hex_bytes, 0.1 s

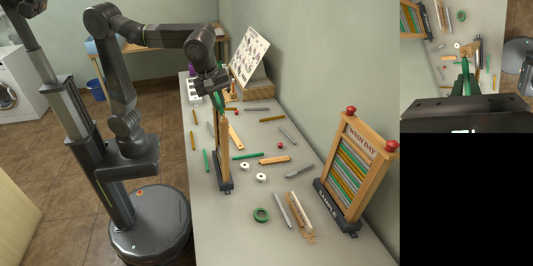R 31 438 704, 24 97 8, -96 25 -9, 14. Base. Camera 814, -6 62 78, 100 9 0

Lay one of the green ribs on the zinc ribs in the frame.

81380981F7F48077FEFEE800800800
